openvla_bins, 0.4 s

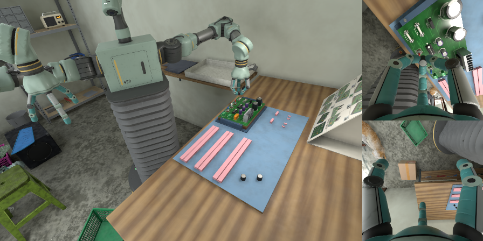R -430 -29 640, 12 80 59, 95 -26 16, 142, tips 0 -82 147, 71 41 147, -71 41 147. L 318 -158 998, 12 80 59, 75 31 -58, 12, tips 0 15 146, 12 -7 146, -11 -7 146. Base. Camera 624, -12 -80 -59

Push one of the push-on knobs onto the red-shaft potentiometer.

128 128 128 128 128 128 255 128 128 128 128 128 128 128 128 128 128 142 139 128 128 128 1 128 131 130 133 126 131 123 125 131 128 128 128
